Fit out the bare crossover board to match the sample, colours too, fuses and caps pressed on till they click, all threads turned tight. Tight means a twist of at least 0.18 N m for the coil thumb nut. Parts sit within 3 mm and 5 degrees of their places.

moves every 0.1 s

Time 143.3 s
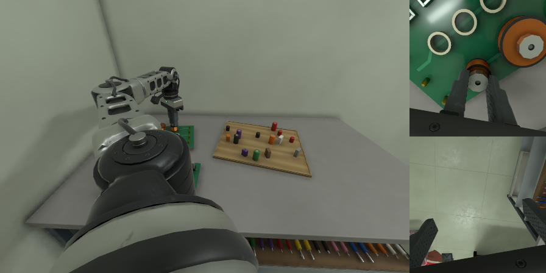C533 R590510204500600500470500595110e556477143 L466590413500600500433500574023e446535344 E572533

L500500500500525500500e500503499
L500500500500550500500
L500500500500558500500
L500500500500558500500e500501499
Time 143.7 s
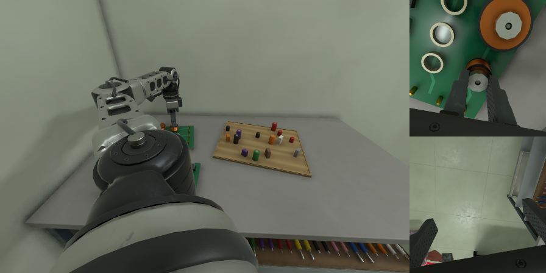C533 R590510204500600500470500595110e556477143 L466590413500600500485500599023e446536344 E572533

L500500500500559500500
L500500500500559500500
L500500500500559501500
L500500500500559501500e500501499
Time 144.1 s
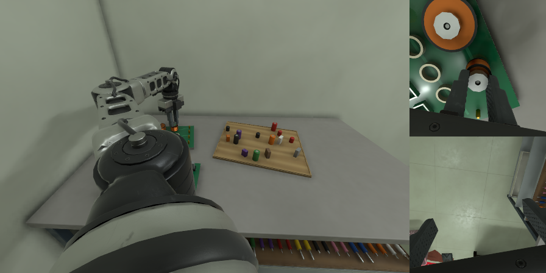C533 R590510204500600500470500595110e556477143 L466591413500600500567500574023e446535344 E572533

L500500500500559500500
L500500500500559500500
L500500500500559500500e501501501
L500500500500559500500
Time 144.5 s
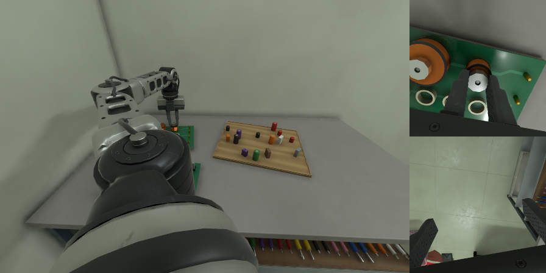C533 R590510204500600500470500595110e556477143 L466590413500600500600500494023e446536344 E572533

L500500500500559500500
L500500500500559500500e501500501
L501500500500559500500
L501500500500556500500
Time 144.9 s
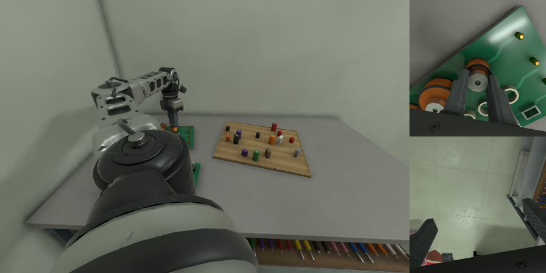C533 R590510204500600500470500595110e556477143 L466591413500600500560500420023e446536344 E572533

L501500500500543500500
L501500500500530500500e501502501
L500500500500523500500
L500501500500521500500
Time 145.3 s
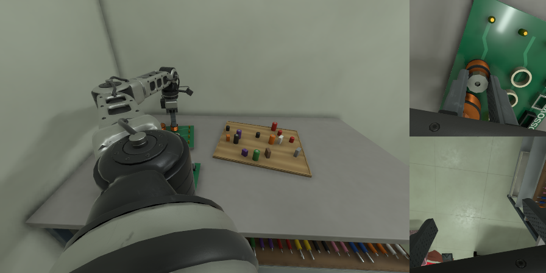C533 R590510204500600500470500595110e556477143 L466590413500600500513500401025e446535344 E572533

L499501500500520500500
L499500500500519500500
L500500500500512500500
hold
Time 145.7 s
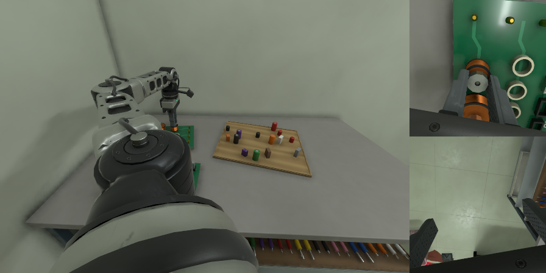C533 R590510204500600500470500595110e556477143 L466590413501600500489500401024e446535344 E572533

hold
L500500500500499501513
hold
L500500500500500500500
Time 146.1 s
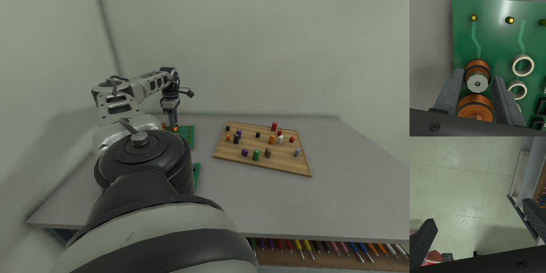C533 R590510204500600500470500595110e556477143 L466590413500600500488500401037e446535344 E572533

hold
L499499500
L499493500
L500486500
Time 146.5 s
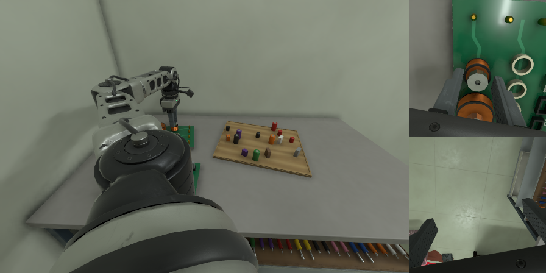C533 R590510204500600500470500595110e556477143 L466589413500600500488500401037e446535344 E572533

L505482497
L512483493e497500499
L524489485e496503495
L538496476e494503496
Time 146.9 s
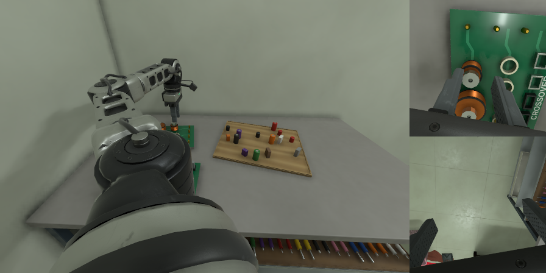C533 R590510204500600500470500595110e556477144 L471582410500600500488500401037e445534343 E572533

L548500470e496502497
L553500467e500501500
L555500466e505500503
L555500466e511500507
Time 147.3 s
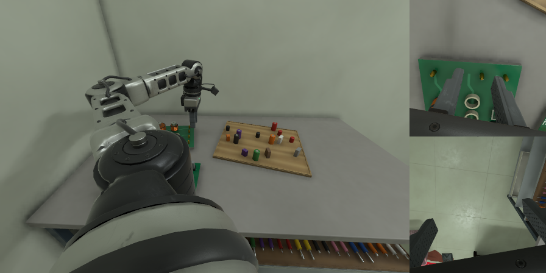C533 R590510204500600500470500595110e556477143 L493582396500600500488500401037e445535343 E572533

L556501466e515500509
L555501465
L555500465
L555500466
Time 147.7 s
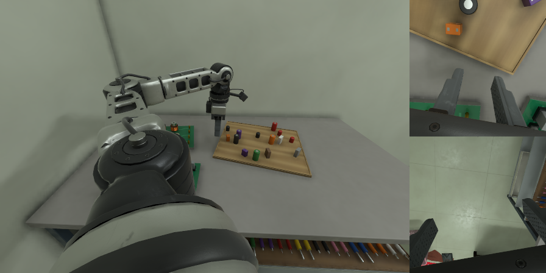C533 R590510204500600500470500595110e556477143 L514583382500600500488500401037e453534348 E572533

L555500466
L553500466
L549504469
L543508473500500499500
